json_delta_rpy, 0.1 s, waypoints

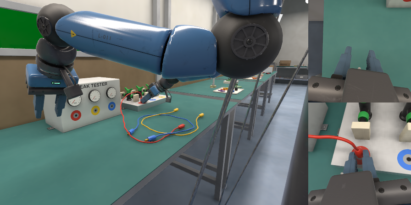R 610 -217 853, 75 21 -63, 27 -96 0, 15. L 441 330 954, 53 4 -85, -13 -98 -13, 34. Base. Camera -31 474 1078, 61 -75 -25, -77 -63 -1

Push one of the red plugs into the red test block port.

{"right": {"position": {"x": 0.0, "y": 0.0, "z": 4.0}, "rotation": {"roll": -0.1, "pitch": -1.4, "yaw": 0.0}, "grip": 0.07}, "left": {"position": {"x": -0.6, "y": -0.5, "z": 1.5}, "rotation": {"roll": 0.2, "pitch": -0.1, "yaw": 0.4}}, "base": {"forward": 0.1, "left": 0.0, "turn_left": 0.0}}
